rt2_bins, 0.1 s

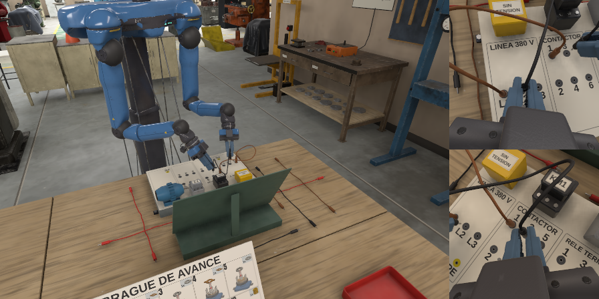R 466 -34 99, 57 23 -79, 38 -92 0, 10. L 464 100 101, 46 -42 -78, -67 -74 0, 10. Base. Camera 1287 -768 846, -60 61 -51, 72 69 -2

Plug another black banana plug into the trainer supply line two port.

0 128 128 124 128 128 128 254 127 128 125 128 128 128 255 128 128 128
